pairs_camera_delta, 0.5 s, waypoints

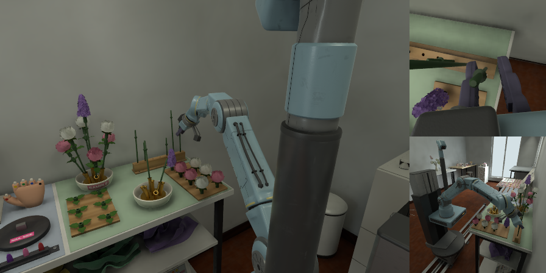R -123 -16 1181, -54 58 61, 56 -30 77, 23. Base. Camera 534, 0 -94 -35

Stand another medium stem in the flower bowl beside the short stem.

position x=+0 y=+0 z=+0 grip=-23 | base forward=+0 left=+0 turn_left=+0.0
